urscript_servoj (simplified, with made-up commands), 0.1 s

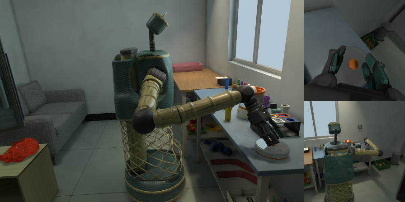R joints 146 102 43 112 49 80 58, 617 -768 78, 46 -46 -76, -71 -71 0, 58. Torso joints 507. Base. Camera 168 -1615 547, -9 95 -31, 100 7 -6
servoj([2.5492, 1.7846, 0.7449, 1.9577, 0.8542, 1.3881, 1.0196])
rq_move(124)
set_torso([0.507])
set_base([0.000, 0.000, 0.0000])

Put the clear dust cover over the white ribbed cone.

servoj([2.5482, 1.7885, 0.7456, 1.9541, 0.8540, 1.3846, 1.0144])
rq_move(215)
set_base([0.000, 0.000, -0.0002])
